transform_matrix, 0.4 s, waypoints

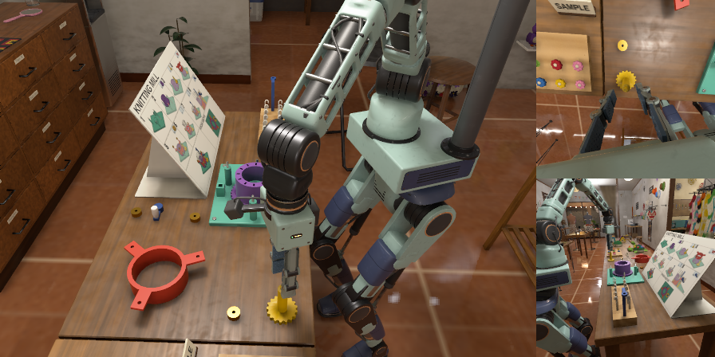R 450 343 976, 0 0 -100, -1 -100 0, 45. Base. Camera 617 771 1573, -24 -74 -63, -95 30 0
matrix: 1.000 -0.014 0.001 0.450 -0.014 -1.000 0.004 0.343 0.001 -0.004 -1.000 0.976; gripper: 0.045
base: 0.000 0.000 0.000

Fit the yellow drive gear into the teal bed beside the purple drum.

matrix: 1.000 -0.007 0.000 0.449 -0.007 -1.000 0.003 0.342 0.000 -0.003 -1.000 0.926; gripper: 0.035
